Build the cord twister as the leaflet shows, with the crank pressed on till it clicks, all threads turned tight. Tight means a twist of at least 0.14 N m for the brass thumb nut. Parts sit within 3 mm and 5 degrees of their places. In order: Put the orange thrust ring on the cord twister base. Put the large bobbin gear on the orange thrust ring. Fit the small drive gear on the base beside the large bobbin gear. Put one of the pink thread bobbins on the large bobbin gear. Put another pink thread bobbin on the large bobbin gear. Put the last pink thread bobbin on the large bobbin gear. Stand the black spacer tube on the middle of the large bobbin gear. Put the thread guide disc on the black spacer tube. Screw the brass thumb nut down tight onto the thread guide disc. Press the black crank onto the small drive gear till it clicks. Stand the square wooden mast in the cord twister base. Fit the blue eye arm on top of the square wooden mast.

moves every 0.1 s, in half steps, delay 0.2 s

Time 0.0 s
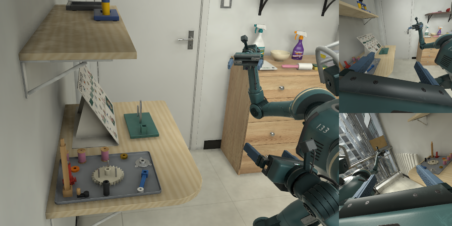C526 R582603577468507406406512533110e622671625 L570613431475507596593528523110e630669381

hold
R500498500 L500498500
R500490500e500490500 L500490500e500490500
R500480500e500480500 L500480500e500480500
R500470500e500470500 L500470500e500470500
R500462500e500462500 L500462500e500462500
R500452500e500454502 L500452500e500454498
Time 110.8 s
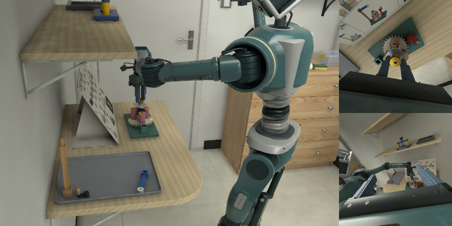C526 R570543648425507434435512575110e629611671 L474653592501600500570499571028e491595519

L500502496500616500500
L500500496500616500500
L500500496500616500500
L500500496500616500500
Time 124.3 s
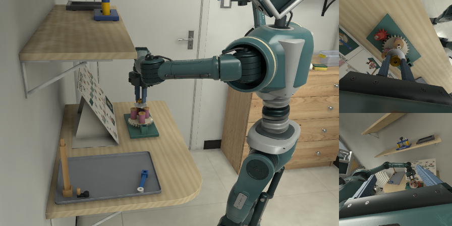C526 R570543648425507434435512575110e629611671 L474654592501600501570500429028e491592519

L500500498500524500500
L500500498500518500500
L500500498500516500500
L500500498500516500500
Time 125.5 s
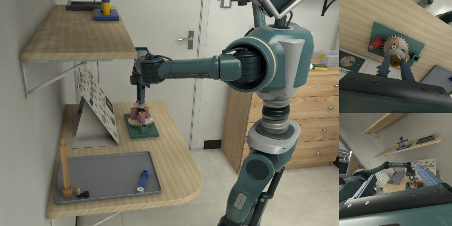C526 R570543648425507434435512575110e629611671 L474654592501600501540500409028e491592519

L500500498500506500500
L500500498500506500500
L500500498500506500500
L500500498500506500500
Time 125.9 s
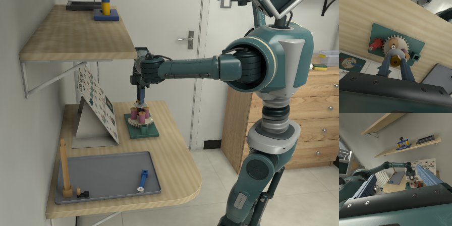C526 R570543648425507434435512575110e629611671 L474654592501600501537500407028e491592519

hold
L500500498500506500500
L500500498500506500500
L500500498500506500500
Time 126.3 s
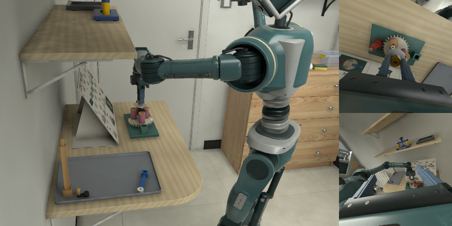C526 R570543648425507434435512575110e629611671 L474654592501600501534501406028e491592519

L500500498500506500500
L500500498500506502500
L500500500500498500500
hold
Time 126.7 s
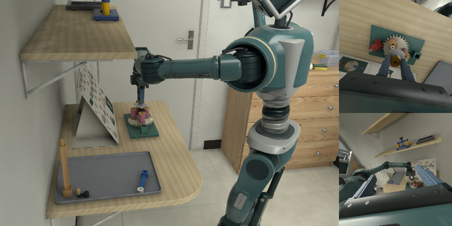C526 R570543648425507434435512575110e629611671 L474654592501600501529501404028e491592519

hold
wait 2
L500500500500500500510
hold
hold
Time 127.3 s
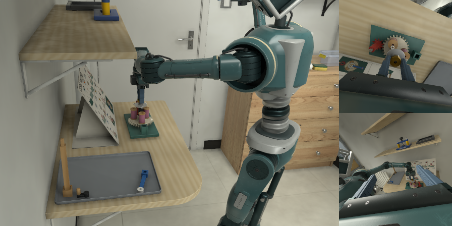C526 R570543648425507434435512575110e629611671 L474654592501600501531501405028e491592519

hold
hold
hold
L494482498
L489462491502498500500
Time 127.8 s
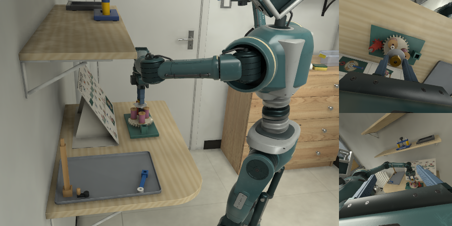C526 R570543648425507434435512575110e629611671 L474654592501600501531501405038e491592519

L480446476504488500500
L473446458506478500500
L476466446510472501500
L482494443510468501488
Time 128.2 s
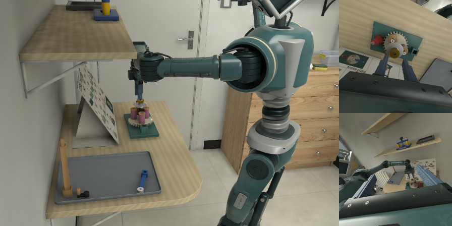C526 R570543648425507434435512575110e629611671 L470644587501600504538503408038e489588513

L484508441510464499500
L486510443512464499500
L486512441512466501500
L484510441510466501500
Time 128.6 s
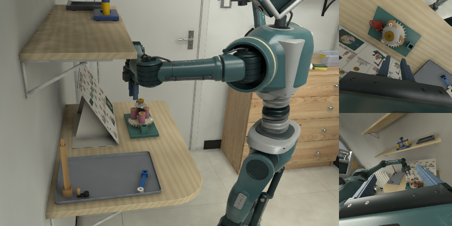C526 R570543648425507434435512575110e629611671 L467644575499599512560510421026e489589497

L484510441510466501500
L484510441512466501500
L486512439512466501500
L484510441510464501500
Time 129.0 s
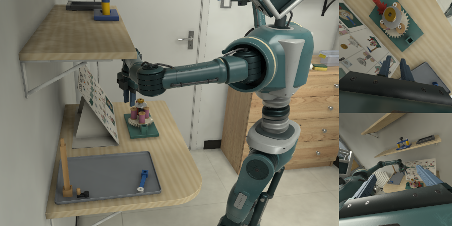C526 R570543648425507434435512575110e629611671 L464646562494598519578516439026e492590482

L484510441510464499500
L484510441512466499500
L484510441512466501500
L484510441510466501500
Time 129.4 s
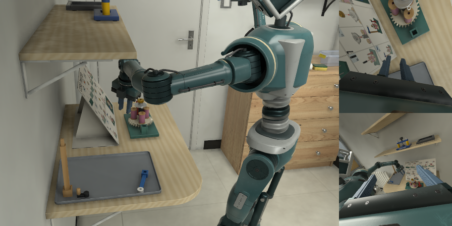C526 R570543648425507434435512575110e629611671 L461648551489597524590520460026e496590472

L484510439510466501500
L484510439510466501500
L484510439512466501500
L484510441512464501500
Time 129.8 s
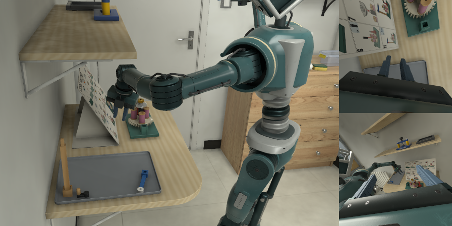C526 R570543648425507434435512575110e629611671 L457650538482594528596523486026e503589460

L484510439510464501500
L484510439510466501500
L482510439512466501500
L482510439512466501500
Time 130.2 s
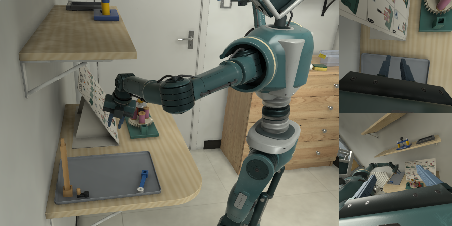C526 R570543648425507434435512575110e629611671 L454652526474592529596523513026e510587451

L482510439510466501500
L485510437510466499500
L485510437512464501500
L485510437512464501500
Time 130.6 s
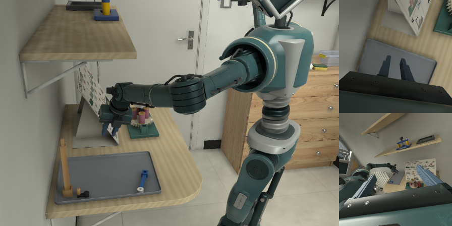C526 R570543648425507434435512575110e629611671 L450654511465589529589521541026e518583443

L484510439510466501500
L484510439510466501500
L485510437510466501500
L485510437512466501500
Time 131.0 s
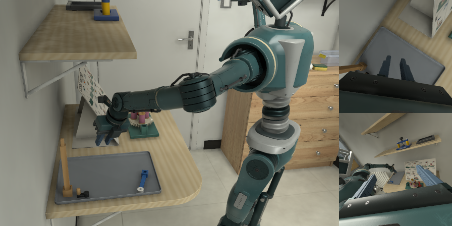C526 R570543648425507434435512575110e629611671 L447656499459587527577517562026e522581440

L485510435512464501500
L485510437510464501500
L485510435510466501500e513498491
L485510437512466501500e511502493
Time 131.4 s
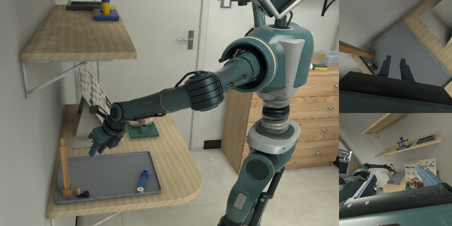C526 R570543648425507434435512575110e629611671 L443659484451584521555511583026e527578437

L485508437512466501500
L485510437510466501500
L483518437510466501500
L482524443510468501500
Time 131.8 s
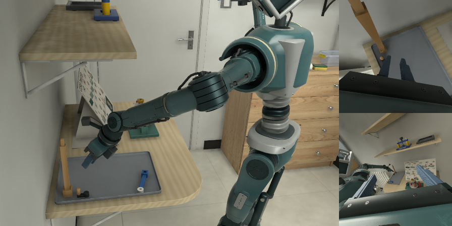C526 R570543648425507434435512575110e629611671 L440661470446583515533504594026e529577436

L485534463506478500500
L485536483502490500500
L490524495
hold
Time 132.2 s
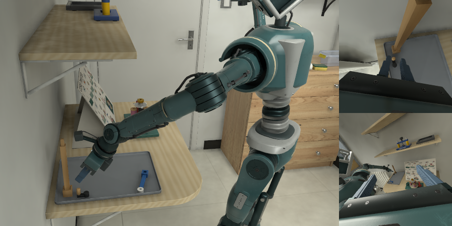C526 R570543648425507434435512575110e629611671 L437667462443582511517499599026e526579438

L500500500
hold
hold
L494514504
L485530507500502500500
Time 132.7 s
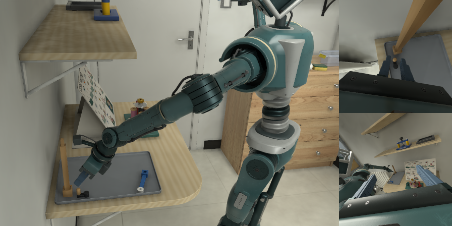C526 R570543648425507434435512575110e629611671 L436668462443582510517499599026e525580438

L486544505
L488546505500502500500
L494538502
L498524500
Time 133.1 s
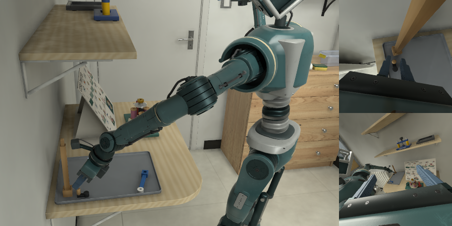C526 R570543648425507434435512575110e629611671 L434675463444582511517499598026e520584442

L500510498
hold
hold
L500500502500500500474
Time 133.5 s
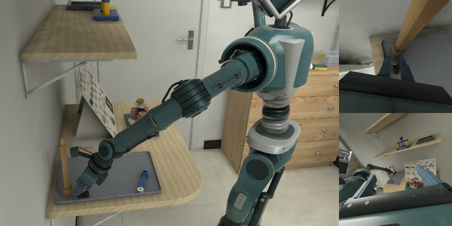C526 R570543648425507434435512575110e629611671 L433680463444582511518499598026e519585443

hold
hold
hold
hold
hold
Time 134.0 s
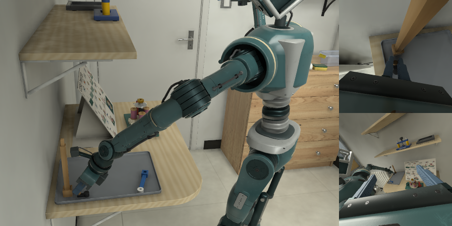C526 R570543648425507434435512575110e629611671 L433680463444582511518499598012e519585443

hold
hold
L504482500
L508464505500502500500
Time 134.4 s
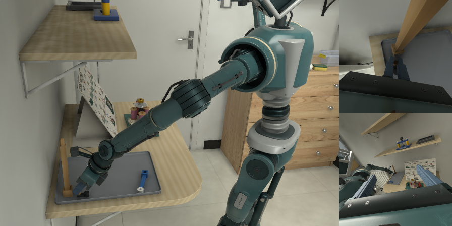C526 R570543648425507434435512575110e629611671 L433679463444582511518499598011e519585443

L516450531500510500500
L521450566500520498500
L521456592500526500500
L523468602500530500500
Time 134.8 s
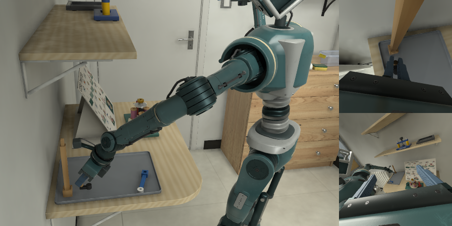C526 R570543648425507434435512575110e629611671 L436672467444582514523499597011e522582440

L522476606500532500500
L522476608502532500500
L522474610502532500500
L522474608500532500500
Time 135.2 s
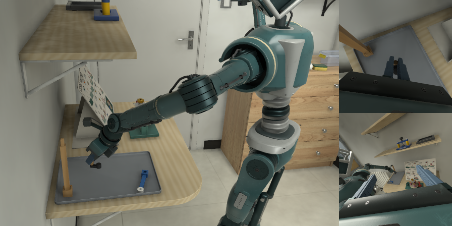C526 R570543648425507434435512575110e629611671 L441664492449582527546499589011e522582440

L522476606500532500500
L522476606500532498500
L522474606500530498500
L522474606502530500500
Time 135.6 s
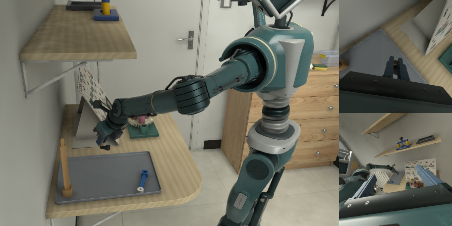C526 R570543648425507434435512575110e629611671 L445660512456582537563499577011e519584443

L524476606502532500500e461512537
L524474606500532500500e459510543
L522472606500532500500e459512547
L523476604500530500500e458514553
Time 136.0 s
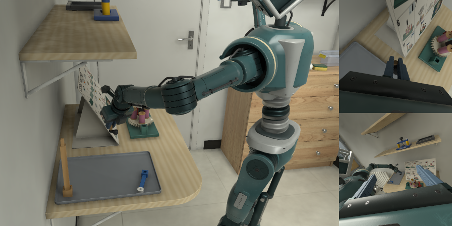C526 R570543648425507434435512575110e629611671 L451653537467582547581499558011e509587452

L523474604502530500500e458512559
L525474604502532500500e459506561
L525474604500532500500
L525474604500532500500
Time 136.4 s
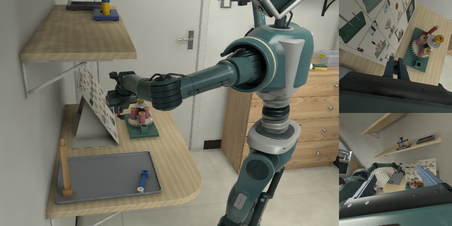C526 R570543648425507434435512575110e629611671 L456648559479582554592498538011e500590464

L525474604500530500500
L525474604502530500500
L525474604502530500500
L525478602500530500500
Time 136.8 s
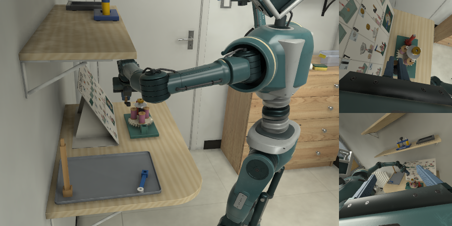C526 R570543648425507434435512575110e629611671 L461642581492582557599498516011e493591481

L523488604500528500500
L523506602500526500500
L519528596500520500500
L516546585500512502500
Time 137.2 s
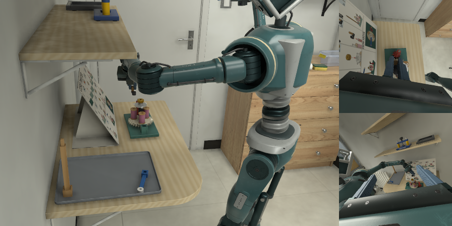C526 R570543648425507434435512575110e629611671 L466640603505582558600498495011e489593502

L510546561
L505536536
L501522516502500500500
hold
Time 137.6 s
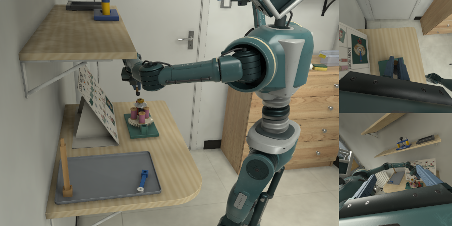C526 R570543648425507434435512575110e629611671 L468648617507582557599499489011e491597515

hold
hold
hold
L498506500
L498514500498500500500
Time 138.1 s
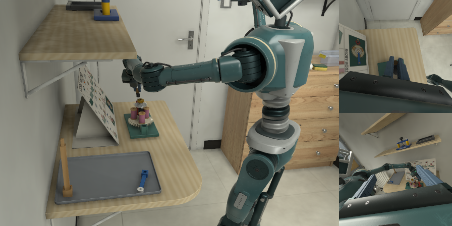C526 R570543648425507434435512575110e629611671 L468650618508581558599499489011e491598517

L498520500
L500520500
L500518500
L500514500
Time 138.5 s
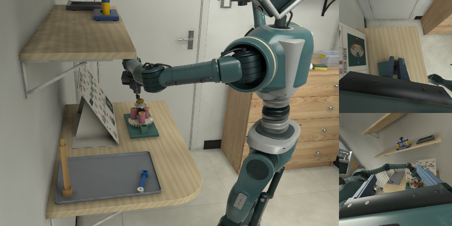C526 R570543648425507434435512575110e629611671 L468653618508582557599498489011e492599518

hold
L500502500
hold
hold
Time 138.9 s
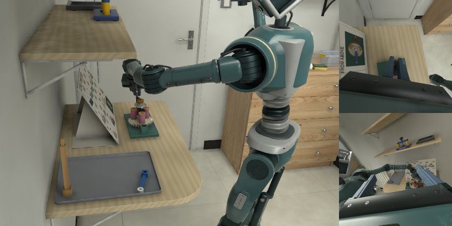C526 R570543648425507434435512575110e629611671 L468655618508582557599498489011e492601518

L500502500
L500506500
L500510500
L500514500
L500518500
L500524498
L500528498
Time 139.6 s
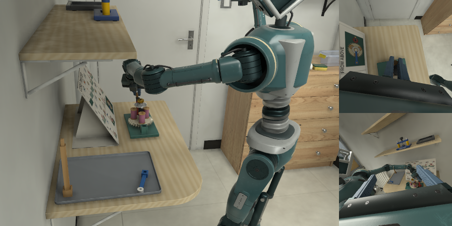C526 R570543648425507434435512575110e629611671 L468655618508581558599498489011e492601518

L500532498
L500534498
L500536496
L500542496
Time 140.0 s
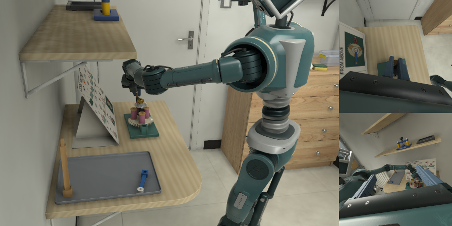C526 R570543648425507434435512575110e629611671 L468656618508581558599499489011e493601518

L500546496
L500550496
L500554496
L502558496
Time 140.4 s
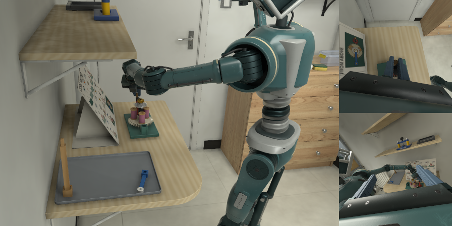C526 R571543648425507434435511575110e629612671 L468656618507580560599499489011e493602518

L496506504500500500500
hold
L496504504498500500500
hold
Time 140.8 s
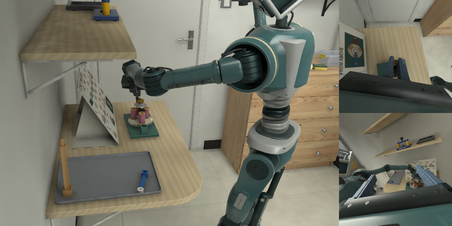C526 R570543648425507434435512575110e629612671 L467656618509580560599498489011e493602517

L496504504
hold
L498502500500500500500
hold
hold
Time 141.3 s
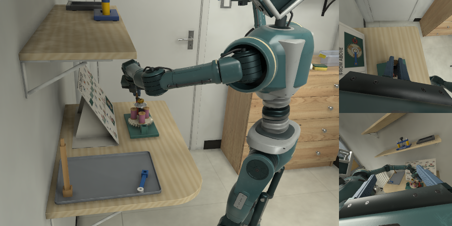C526 R570543648425507434435512575110e629611671 L468656618508580560599498489011e493602518

hold
hold
L500500500500500500500
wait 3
L500500500500500500510
hold
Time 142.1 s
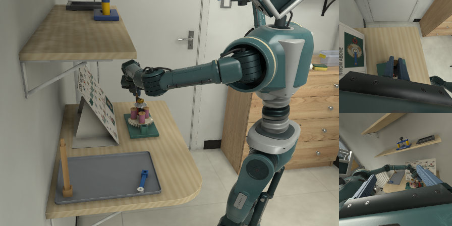C526 R570543648425507434435512575110e629611671 L468656618509579560599498489011e493602517

hold
hold
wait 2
L497488492498500502500
L494472477
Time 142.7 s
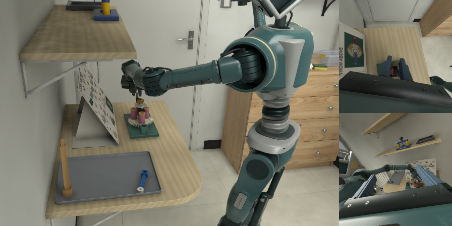C526 R570543648425507434435512575110e629611671 L468656618509579560599498489021e493602517

L491450455500498502500
L492436437500496500500
L493432423500490500500
L494440413500484500508
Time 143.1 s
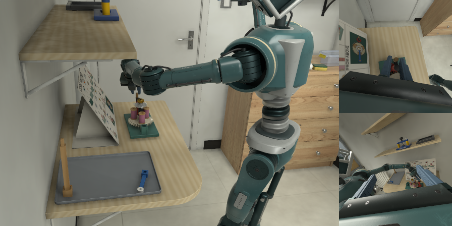C526 R570543648425507434435512575110e629611671 L466648612507580560599499490021e490598508

L495452405500476500500
L495466401500470498500
L497482404500466498500
L497490406498466500500
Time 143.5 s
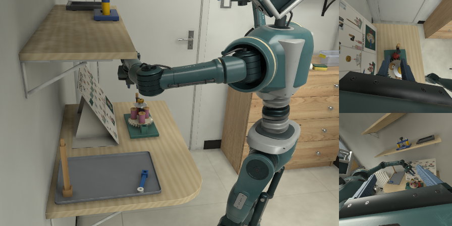C526 R570543648425507434435512575110e629611671 L465637595500580560600499501029e490593492

L497494406498464500500
L497494406500464500500
L497496408500464498500
L493496407500464498500
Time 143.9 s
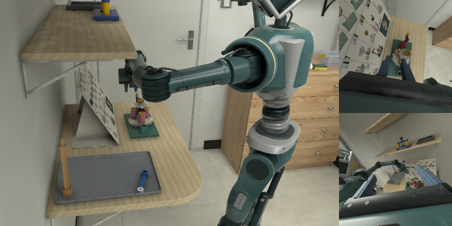C526 R570543648425507434435512575110e629611671 L465634575485580558596499526029e496589472

L491496407498464500500
L489494407498464500500
L487494409500464500500
L485494409500464500500
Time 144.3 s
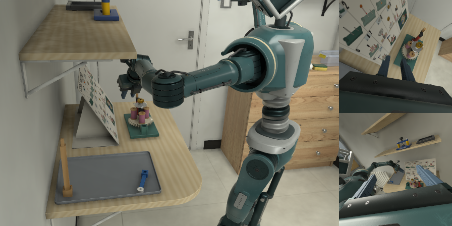C526 R570543648425507434435512575110e629611671 L463633553469580551584499554029e508585453

L480494410500464500500
L478494410498464500500
L476494412498464500500
L472494412500464500500
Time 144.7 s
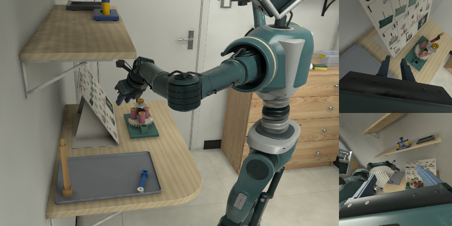C526 R570543648425507434435512575110e629611671 L460632533456580541567499574029e518582443

L468494411500464500500
L466494411500464500500
L464494415498464500500e523496484
L462494415498464500500e521498485
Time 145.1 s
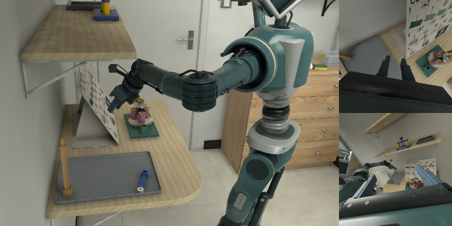C526 R570543648425507434435512575110e629611671 L455631517448580529548499588029e524579439

L460494415500464500500e515500491
L458494415500464500500
L458494415500464500500
L458494417498464502500
